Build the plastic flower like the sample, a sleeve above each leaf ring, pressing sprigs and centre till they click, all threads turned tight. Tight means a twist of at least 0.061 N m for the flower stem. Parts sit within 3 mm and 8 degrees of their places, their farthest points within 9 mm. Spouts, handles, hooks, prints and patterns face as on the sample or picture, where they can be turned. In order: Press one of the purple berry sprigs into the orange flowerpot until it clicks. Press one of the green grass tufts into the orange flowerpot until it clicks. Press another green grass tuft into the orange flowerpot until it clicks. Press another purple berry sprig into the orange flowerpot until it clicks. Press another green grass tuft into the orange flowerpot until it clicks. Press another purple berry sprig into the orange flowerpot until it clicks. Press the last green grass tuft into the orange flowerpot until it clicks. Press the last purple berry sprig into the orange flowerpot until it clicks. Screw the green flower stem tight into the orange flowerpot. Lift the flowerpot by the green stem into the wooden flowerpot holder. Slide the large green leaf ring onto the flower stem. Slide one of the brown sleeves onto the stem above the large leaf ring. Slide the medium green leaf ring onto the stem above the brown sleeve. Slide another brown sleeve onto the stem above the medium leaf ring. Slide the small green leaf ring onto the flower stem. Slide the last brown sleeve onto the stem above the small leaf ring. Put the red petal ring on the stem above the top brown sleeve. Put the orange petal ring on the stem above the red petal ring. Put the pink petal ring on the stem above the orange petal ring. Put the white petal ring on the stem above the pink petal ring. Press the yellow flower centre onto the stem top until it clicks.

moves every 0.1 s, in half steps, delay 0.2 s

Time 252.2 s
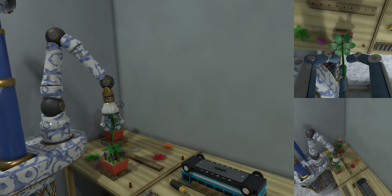C511 R449587516501600497535497407020t500482633i516509633m485509632e390468501

R511444502500506500500e486508448
R519466503500512502500
R529498501500518502500
R535526500500522500500e519488623
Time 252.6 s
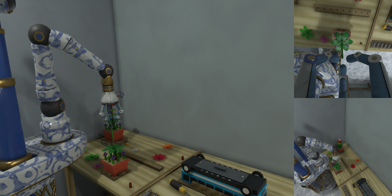C511 R450575515501600497532497405020t500482633i516509633m485509632e388470487

R538550495502524498500e531500687
R540574486502528498500e560524690
R538596473502532500500
R528600464502532500500
